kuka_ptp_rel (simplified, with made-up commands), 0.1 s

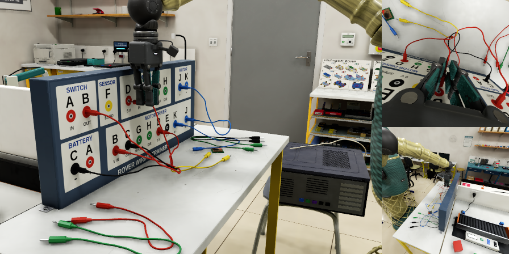R joints 127 9 53 91 -50 -65 62, 738 102 1066, -1 0 -100, 2 100 0, 12. Torso joints 635. Camera 224 888 1233, 42 -87 -25, -90 -44 1

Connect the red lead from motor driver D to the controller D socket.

PTP_REL {A1 -0.03, A2 -0.07, A3 -0.03, A4 -0.20, A5 0.05, A6 -0.04, A7 -0.12}
GRIP(0.0)
